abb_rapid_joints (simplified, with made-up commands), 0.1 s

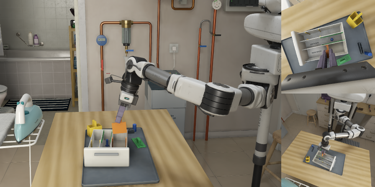R joints -50 99 80 108 93 85 127, 775 -49 132, 31 -3 -95, -10 -99 0, 8. Torso joints 575. Camera 850 1208 604, -12 -95 -28, -99 12 1
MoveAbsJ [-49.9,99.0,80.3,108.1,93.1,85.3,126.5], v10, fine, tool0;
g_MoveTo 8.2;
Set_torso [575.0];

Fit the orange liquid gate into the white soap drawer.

MoveAbsJ [-50.8,98.4,80.8,108.1,93.4,84.8,127.9], v100, fine, tool0;
g_MoveTo 5.5;
